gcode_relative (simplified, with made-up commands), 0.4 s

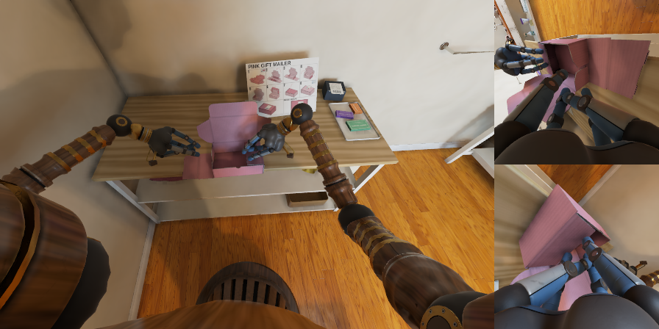R 664 65 902, -15 63 -76, -17 74 64, 0, tips 0 29 160, 24 5 188, -1 36 190, -32 4 189. L 609 337 928, 18 -74 -65, -72 35 -60, 0, tips 0 -26 162, 32 -6 190, -1 -35 190, -32 -3 190. Base. Head 8 55. Camera 108 13 1608, 57 8 -82, 14 -99 0

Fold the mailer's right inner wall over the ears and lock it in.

T1 M100 (middle) 0.0 0.7 1.2
T1 M100 (ring) -1.0 -1.2 0.4
T2 G91 G1 X1.1 Y8.2 Z-20.4 A16.0 B3.4 C-0.4 S0.0
T2 M100 (thumb) 0.0 -1.8 -1.0
